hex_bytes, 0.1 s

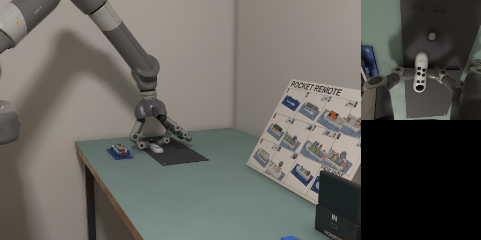R -97 395 1565, 9 100 3, 92 -10 37, 24, tips 0 -25 158, 30 121 161, 0 23 161, -30 124 157. Camera 404, 0 19 98, 100 1 0

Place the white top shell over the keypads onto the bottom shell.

800800800800800800DC78008168008007E480E8007DE7F98007E581B
